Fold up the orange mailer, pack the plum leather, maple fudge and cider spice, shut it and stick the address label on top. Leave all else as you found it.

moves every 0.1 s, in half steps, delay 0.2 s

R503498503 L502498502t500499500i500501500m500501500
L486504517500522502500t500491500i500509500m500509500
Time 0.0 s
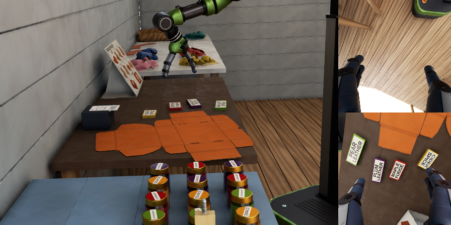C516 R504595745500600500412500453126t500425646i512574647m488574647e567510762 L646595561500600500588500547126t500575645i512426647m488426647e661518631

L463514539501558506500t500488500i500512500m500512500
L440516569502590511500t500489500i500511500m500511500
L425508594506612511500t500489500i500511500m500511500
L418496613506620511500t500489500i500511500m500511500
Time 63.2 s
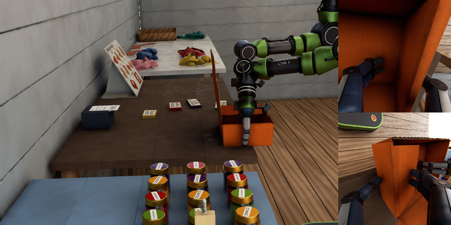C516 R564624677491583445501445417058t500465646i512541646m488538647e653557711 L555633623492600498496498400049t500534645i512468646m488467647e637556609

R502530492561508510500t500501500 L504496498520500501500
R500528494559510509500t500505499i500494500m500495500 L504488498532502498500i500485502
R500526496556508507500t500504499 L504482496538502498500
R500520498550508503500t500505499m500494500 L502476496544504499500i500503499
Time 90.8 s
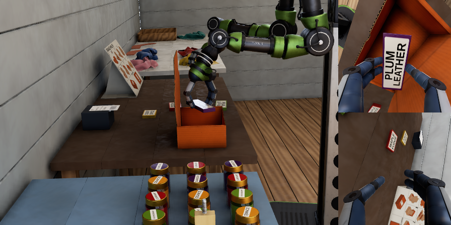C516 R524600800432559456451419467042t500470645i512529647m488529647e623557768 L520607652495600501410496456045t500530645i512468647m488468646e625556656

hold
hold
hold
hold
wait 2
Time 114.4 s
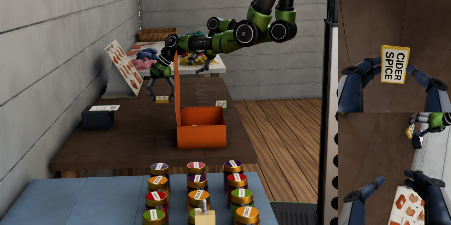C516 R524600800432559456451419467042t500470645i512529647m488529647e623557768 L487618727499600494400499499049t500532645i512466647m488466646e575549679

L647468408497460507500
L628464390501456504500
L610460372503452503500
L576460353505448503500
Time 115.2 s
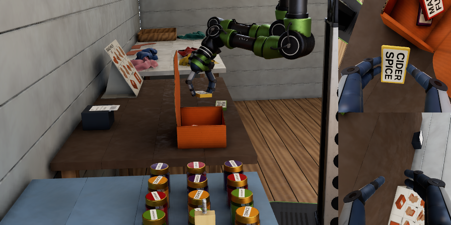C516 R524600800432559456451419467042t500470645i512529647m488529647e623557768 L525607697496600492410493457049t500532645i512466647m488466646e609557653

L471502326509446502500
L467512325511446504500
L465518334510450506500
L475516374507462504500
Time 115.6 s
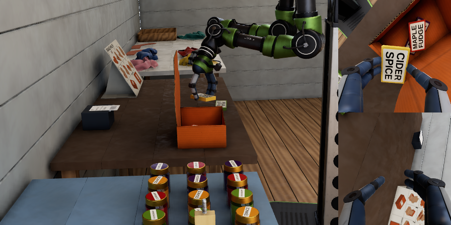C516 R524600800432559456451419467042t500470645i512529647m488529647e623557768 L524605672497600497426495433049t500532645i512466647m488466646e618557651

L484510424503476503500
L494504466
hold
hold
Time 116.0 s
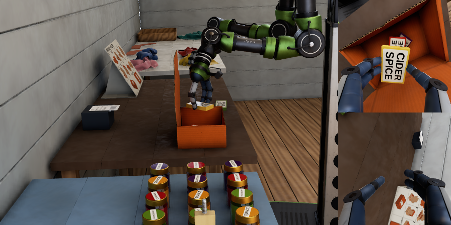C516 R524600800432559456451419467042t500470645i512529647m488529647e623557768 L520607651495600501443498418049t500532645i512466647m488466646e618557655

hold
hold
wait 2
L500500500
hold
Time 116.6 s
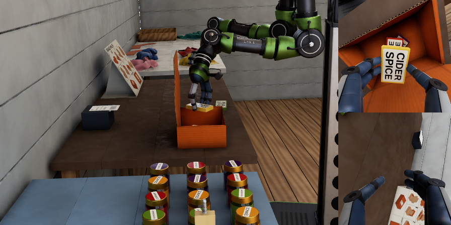C516 R524600800432559456451419467042t500470645i512529647m488529647e623557768 L519608650495600500445497417049t500532645i512466647m488466646e618557655

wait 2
L500528502
L500558502
L502584501
L502592500
L504578499
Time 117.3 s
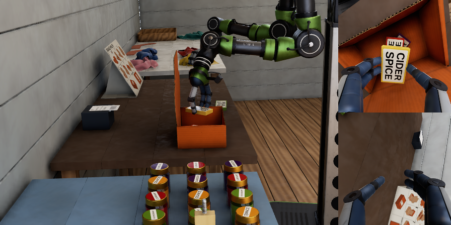C516 R524600800432559456451419467042t500470645i512529647m488529647e623557768 L519613650495600500445497417049t500532645i512466647m488466646e618557655

L502558500
L504534499
hold
hold
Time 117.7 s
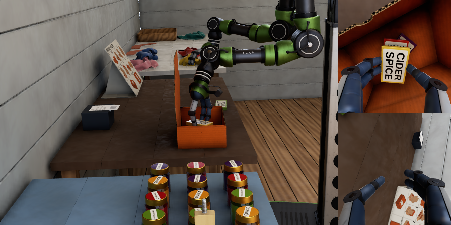C516 R524600800432559456451420467042t500470645i512529647m488529647e623557768 L519624650495600500445497417049t500532645i512466647m488466646e617557655

hold
L502500500
hold
R498494492500502500500 Lt500489498i500510498m500509499
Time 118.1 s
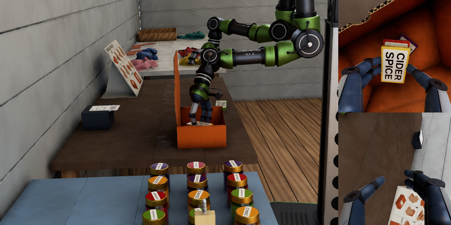C516 R524600800432559456451419467042t500470645i512529647m488529647e623557768 L519626650495600500445497417049t500532645i512466647m488466646e617557655

R473472463502514501500 Lt500496500i500503500m500503500
R446446428505526503500 Lt500501500i500499500m500499500
R423422401505538505500 Lt500502500i500498500m500498500
R412410387503544505500 L501494498t500503500i500497500m500497500
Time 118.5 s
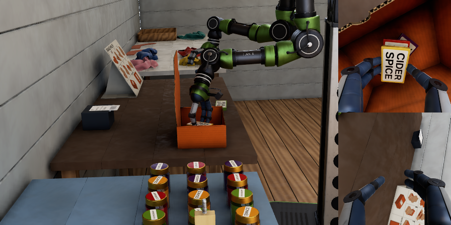C516 R522598798431559459450420469042t500470645i512529647m488529647e624557768 L519626650495600500445497417051t500533645i512465647m488465647e617557655

R409404384502546508500 L501468498t500504500i500496500m500496500
R412406389500544508500 L500436500t500511500i500491500m500491500
R436428419499532506500 L500408500i500493500m500493500
R462456451499520504500 L504398507504498501500t500507500
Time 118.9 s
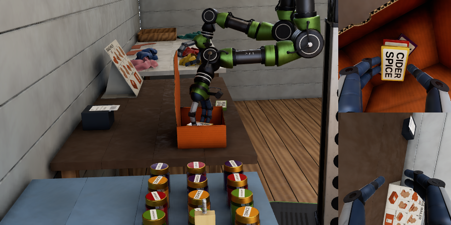C516 R509585782422559477446419478042t500470645i512529647m488529647e624558766 L519624650495600500445497417058t500537645i512462647m488462647e617557655

L511402538525488502500
L519410574550478505500
L522416604571468504500
L522422612579466502500
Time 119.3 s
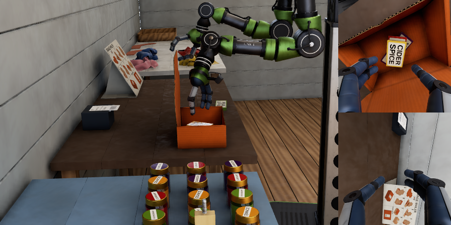C516 R502578774419557486445418485042t500470645i512529647m488529647e620557766 L520609653494600506447501415072t500545645i512456647m488456647e618557655

L516440587562472500500
hold
hold
L502494508
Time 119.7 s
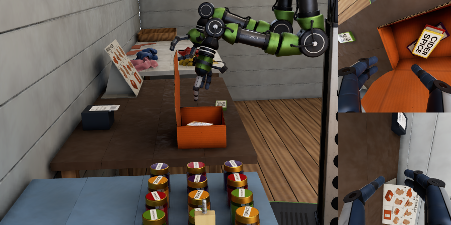C516 R503578774419557486445418485042t500470645i512529647m488529647e620557766 L522598668488592538461531413072t500546645i512456647m488456647e621556655

hold
L502498501
hold
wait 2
R502500501 L504500501
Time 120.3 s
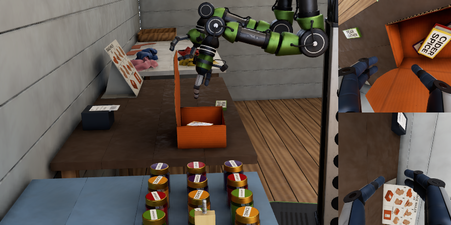C516 R502578774419557486445418485042t500470645i512529647m488529647e620557766 L522597670487590542463535414072t500546645i512456647m488456647e621556655

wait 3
R502498500 L502498500
B497505502
B491514505
B483525508
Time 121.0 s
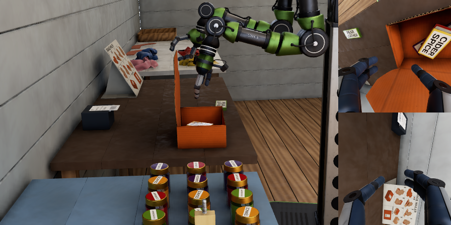C516 R502578774419557486445418485042t500470645i512529647m488529647e620557766 L523597670487590542463535414072t500546645i512456647m488456647e621556655

B476535511
B470543515
B466550517
B463554518
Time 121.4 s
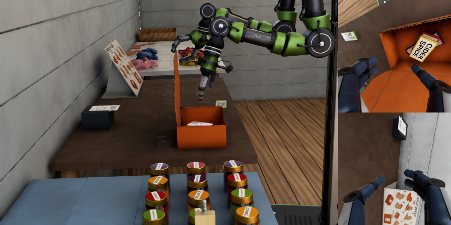C516 R505578762419557484446418484042t500470645i512529647m488529647e623557756 L527597659486590542464535413072t500546645i512456647m488456647e626556645

B462556519
B461556520
B462555519
B465551517
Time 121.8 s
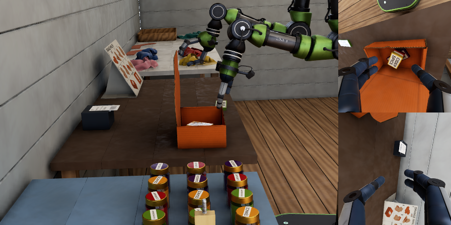C516 R512578734420557481446418481042t500470645i512529647m488529647e630557731 L538597632484590541468535412072t500546645i512456647m488456647e640556621

R502498502 B469545515
B474538513
B480530510
B487519507
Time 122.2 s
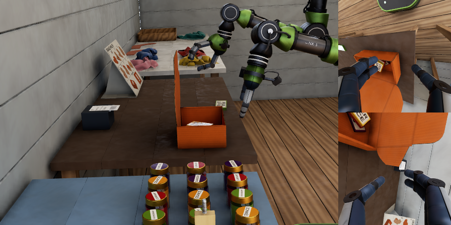C516 R521578703421557477448418478042t500470645i512529647m488529647e639557707 L553597603482590541473535411072t500546645i512456647m488456647e654556597

B494509503
hold
hold
hold
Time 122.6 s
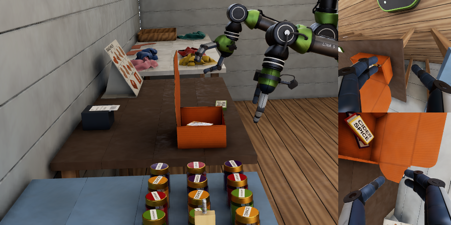C516 R526578687421557475448418477042t500470645i512529647m488529647e643557697 L561597588481589540475535410072t500546645i512456647m488456647e660556588

hold
hold
hold
hold
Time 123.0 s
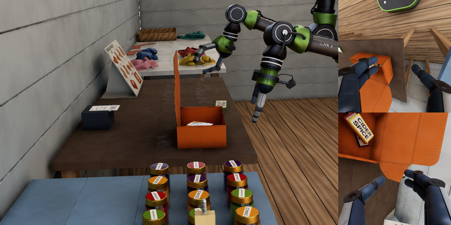C516 R525578689422557474448418477042t500470645i512529647m488529647e643557697 L560597589481590540475535410072t500546645i512456647m488456647e660556588

hold
hold
R483478471498510498500 L463508531524498494500t500495500i500505500m500505500
R468458439496522498500 L425518563547494490500
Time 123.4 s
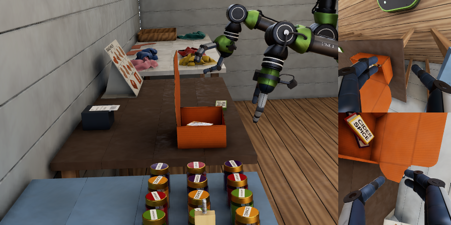C516 R526578688422557475448418477042t500470645i512529647m488529647e643557697 L561597588481590540475535410072t500546645i512456647m488456647e660556588

R456436410496534498500 L391524590569492484500t500495500i500505500m500505500
R453428398494540499500 L374522601578490479500i500502500m500502500
R453422398494542501500 L371512606584490475500t500492499i500506499m500506499
R451422400494542501500 L371502610584488471500t500497500i500502500m500502500
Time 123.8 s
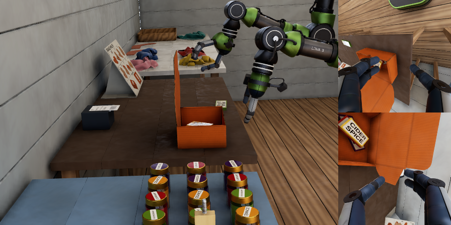C516 R522573682420557480446418483042t500470645i512529647m488529647e638557696 L552599596483582555478551417064t500541645i512460647m488460647e650557587

R436434409496540500500 L375496613579486467500t500500501
R425450418498534498500 L383496611571486468500t500503500i500498500m500498500
R437468443 L415496584550488474500t500502500i500499500m500499500
R461482467500512500500 L450496551
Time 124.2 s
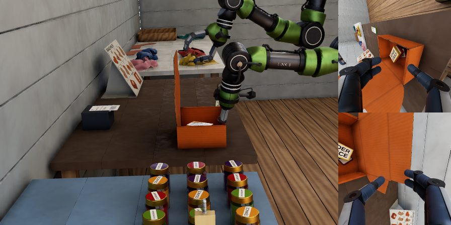C516 R514562667418557497443418497042t500470645i512529647m488529647e625554689 L532601613489553584492584446057t500537645i512463647m488463647e626556585

hold
hold
hold
hold
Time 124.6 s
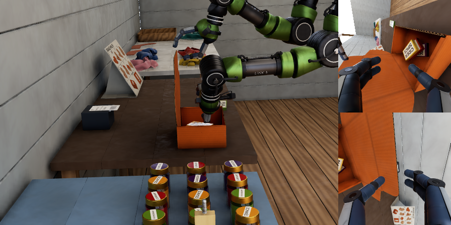C516 R506559659418557505443418503042t500470645i512529647m488529647e616549684 L521600623490535593504594465060t500539645i512462646m488462647e612552584

R486508503 L501518508
R472518504498498502500 L501532512502498500500
R468532507499498508500 L501542512
R476542506501498514500 L503538508
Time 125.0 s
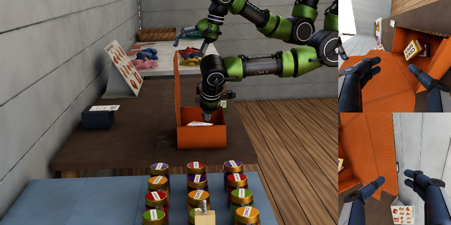C516 R506559659418557505443418503042t500470645i512529647m488529647e615549684 L521600623489535593504594465060t500539645i512462646m488462647e612552584

R488550503501500516500 L504530504
R496552502501500516500 L504520504
R500540500 L502512502
hold
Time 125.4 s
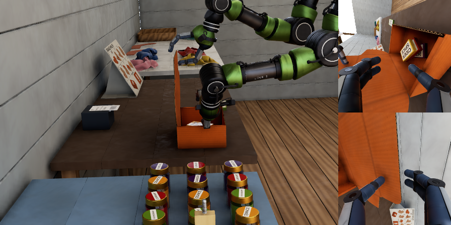C516 R501564660415553505447415503042t500470645i512529647m488529647e616550684 L521606625489534593504594466059t500539645i512462646m488462647e611551584

Lt500505501
R500504502500500502500 L502506504500500500500t500507501
Lt500509501
Lt500510501
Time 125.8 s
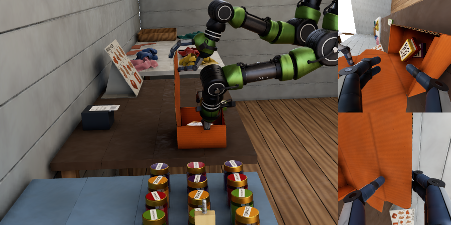C516 R501569660413549505451413503042t500470645i512529647m488529647e619551685 L521607624489534593504594466054t500534645i512462646m488462647e610551584

Lt500511501
Lt500512500
Lt500512500
Lt500513500
Lt500514500
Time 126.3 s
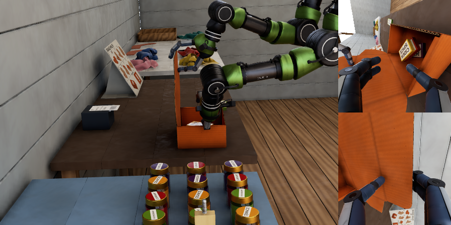C516 R501569660413548505452412503042t500470645i512529647m488529647e620551685 L521607625489535593504594465055t500534645i512462646m488462647e611551584

R498500502
Lt500515500
hold
R500498500 Lt500515500
Lt500516500
hold
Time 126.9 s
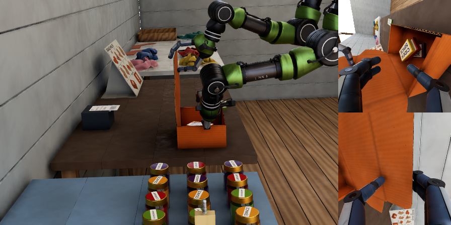C516 R501569660413548505452412503042t500470645i512529647m488529647e619551685 L521607625489535593504594465057t500537645i512462646m488462647e611551585

R502502500501500508500t500505500i500495500m500495500 Lt500517500
R504506500502500522500
R506508499503500534500t500505500i500495500m500495500 Lt500517500
R510506499504500544500t500505500i500501500m500500499 Lt500517500
R508506501504500548500t500505500i500501500m500500499 Lt500518500
R502506502502500550500
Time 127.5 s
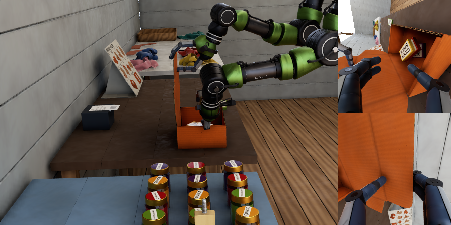C516 R501570660409541505459409502036t500473646i512526647m488526647e623552686 L521606625488535593504594465058t500537645i512462646m488462647e611551585

R496506502502500550500t500506500m500500501
R494508503505500552500
R496512502505500552500t500507499
R500516502505500552500t500508499
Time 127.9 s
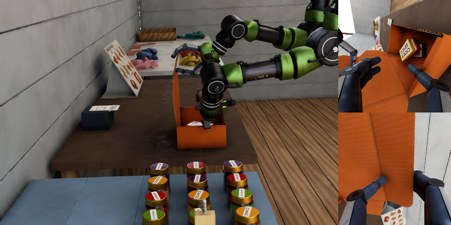C516 R502570660402519506481402501038t500474646i512528647m488528647e632555689 L521606625488535593504594465059t500539646i512462646m488462647e610551585

R504522502505500552500t500508499m500499499 Lt500518499
R506526501505500552500t500508499
R508532501505500552500t500508499i500499500
R510538501504498550500t500508499
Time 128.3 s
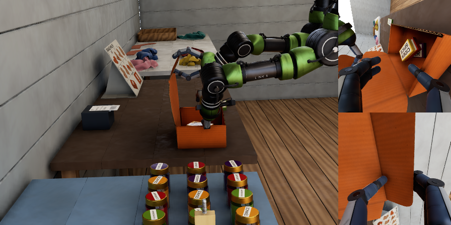C516 R501572660400493507507400499037t500475647i512529647m488530648e637556691 L521606625488535593504594465059t500539646i512462646m488462647e610551585

R510544501504498546500t500508499i500498499m500498499
R508548499504498542500t500507499i500498499m500499499
R504554500501498538500t500506499i500498499
R502552498501496530500t500505500i500499500m500499500
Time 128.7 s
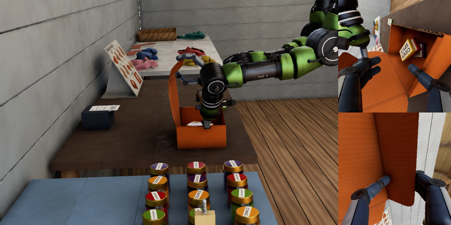C516 R502575660406467506533406497033t500483646i512533647m488533647e637556690 L521606625488535593504594465060t500539646i512462646m488462647e610551585

R500552498t500505500i500499500m500499500
R498548498t500504500i500499500m500499500
R496546500t500505500i500499500m500499500
R494542503t500503498i500496499m500496499
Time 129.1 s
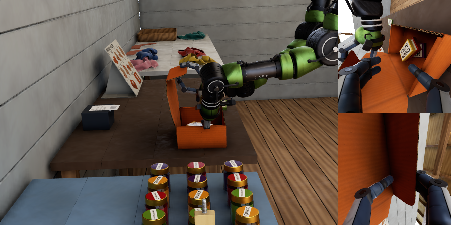C516 R503582660413451505548413497028t500489645i512535647m488534647e631555688 L521606625488535593504593465060t500539646i512462646m488462647e610551585

R490540503t500508496i500490498m500490498
R492534503t500512493i500485497m500485497
R492528503t500511494i500485497m500485497
R496522502t500508496i500487498m500488498
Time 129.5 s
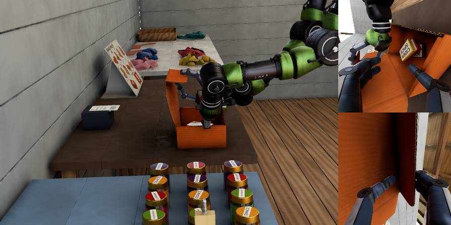C516 R503589660413450504550413497024t500495644i512535647m488535646e625553685 L521606625488536593504593465060t500539646i512462646m488462647e610551585

Ri500490498m500490498
Rt500503500i500491499m500491499
Rt500503500i500492498
Rt500504499i500492498m500492498
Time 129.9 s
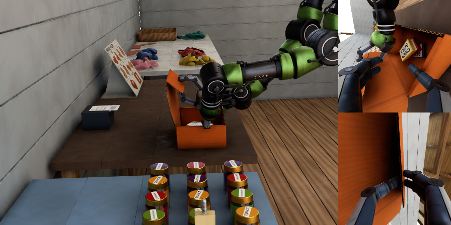C516 R502592660413450504550413497003t500506638i512525645m488525645e621551684 L521606625488536593504593465060t500539646i512462646m488462647e610551585

Rt500505499i500491498m500491498
hold
R504496502499502494500t500502499i500496499m500496499 Lt500517498
R510486501499502484500t500499500i500501500m500501500
R520476500498502476500t500497500i500502500m500502500
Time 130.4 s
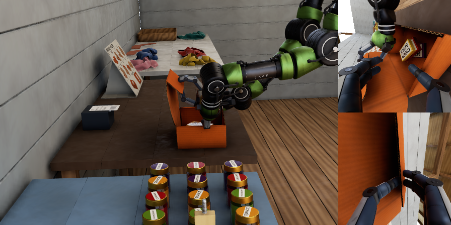C516 R502592660413450504550413497001t500507640i512525646m488525646e621551684 L521606625488535593504593465060t500539646i512462646m488462647e610551585

R530464499497500470500t500496500i500503500m500503500
R538456499497500468500t500495500i500503500m500503500
R538450497497500466500t500481503i500509500m500509500 Lt500518500
R536450495497498462500t500465505i500519500m500520500 L504510498
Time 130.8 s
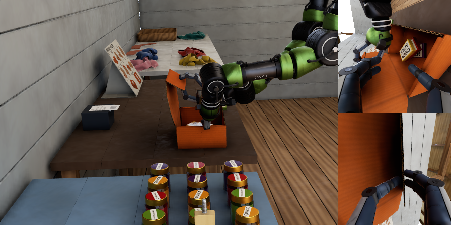C516 R504590660409459506541409497007t500505640i512528646m488528646e630555687 L521606625488535593504594465059t500539645i512462646m488462647e610551585

R530450493496498456500t500468505i500525499m500525499 L510484475504500500500
R526454494496496454500t500474503i500514500m500514500 L517454446506498495500
R551464504495496464500t500486501i500502500m500501500 L528444431518484480500
R590474520496496476500t500492500i500493500m500493500 L536452431533466463500t500509499
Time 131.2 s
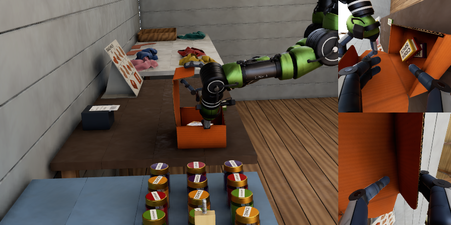C516 R509583661403477507523403498052t500476645i512545647m488545646e642557692 L521606625488535593504594465062t500541645i512462646m488462647e611551584

R607488535478494484500i500491500m500491500 L539468440545450446500t500491500
R600500545456492484500i500492500m500492500 L537478447551442437500t500485501
R575512556434490482500i500493500m500493500 L528484453552440433500t500486501
R554520566424488481500 L516486458554440431500t500492500
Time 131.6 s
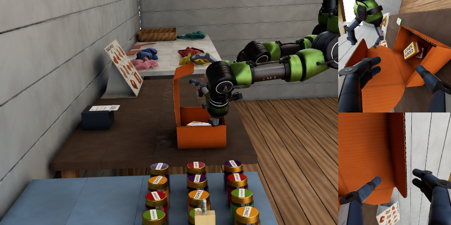C516 R519579663400494505506400501066t500462646i512545646m488545646e653558698 L525599615480525595522595479075t500554645i512462646m488462647e616553581

R537524573418488481500 L502486472554440431500t500496500
R525524576416488481500 L490484483556438433500
R510520571416488481500 L477480494554438433500
R498514566416486481500 L470478499554438433500
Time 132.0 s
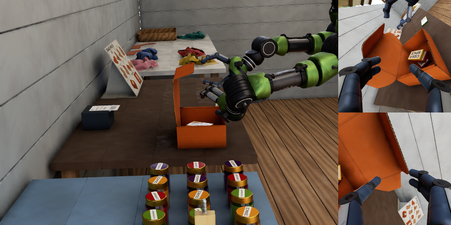C516 R528582672400507500494407536061t500461645i512539646m488539646e666556701 L528596608456510589554582518061t500540646i512462646m488462647e623555580

R485510560414486481500 L458476500554438433500
R473508559414486481500 L450478500556438431500
R463506559414486481500 L439478495556438431500
R455508560416486481500 L433478494554440433500
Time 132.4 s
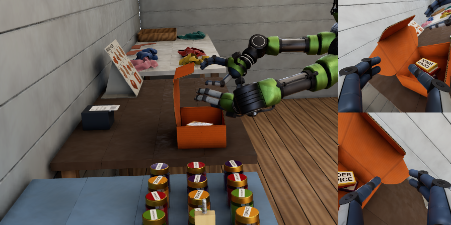C516 R529586682402517488480432570060t500461645i512538646m488538646e666557696 L523593607431506573565550557060t500539646i512462646m488462647e628556581

R447510561416486481500 L447482493544454448500
R439512562418486479500 L467488495
R448508549436490484500 L488494497513486487500
R467502531
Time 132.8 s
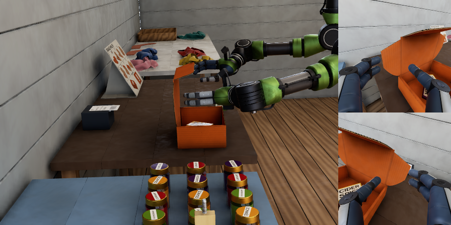C516 R522588691406519473469471591060t500461645i512538646m488538646e651558697 L512590605415515551553508585060t500539646i512462646m488462647e631557583

hold
hold
R502498500498500500500
L502498500
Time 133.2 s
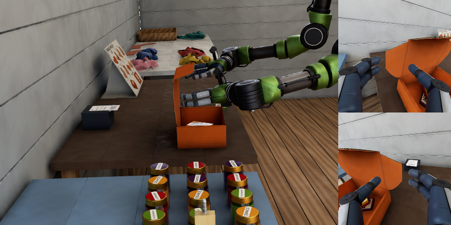C516 R516589696408518464463499593060t500461645i512538646m488538646e638556702 L510589605413518547548500588060t500539646i512462646m488462647e632557583

hold
hold
hold
hold
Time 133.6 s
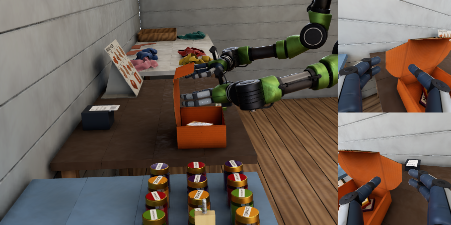C516 R516589696408517464463500593060t500461645i512538646m488538646e638556702 L511589605413517547547500588060t500539646i512462646m488462647e632557583

R504498498 L502498498
hold
hold
hold
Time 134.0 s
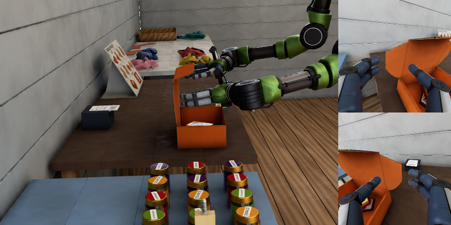C516 R516589696408517464463500593060t500461645i512538646m488538646e638556702 L510589605413517547547500588060t500539646i512462646m488462647e632557583

R480502496500498500500 L478502504500504500500
R457504492500496500500 L455504510500506500500
R437504487500494500500 L433504518500508500500
R430504480 L428504526
R439502465 L441502541
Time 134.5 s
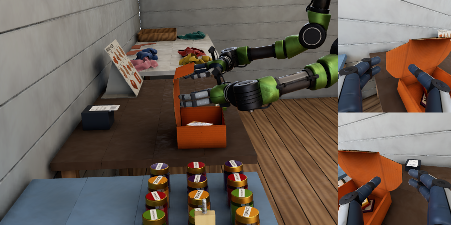C516 R514590696409517463463500593060t500461645i512538646m488538646e636556703 L508589605414517548549500587060t500539646i512462646m488462647e628556583

R456500454500502500500 L461500554500500500500
R482498453500520500500 L488498549500480500500
R505498461500542500500 L509496539500460500500
R519496468500560500500 L527496528500440500500
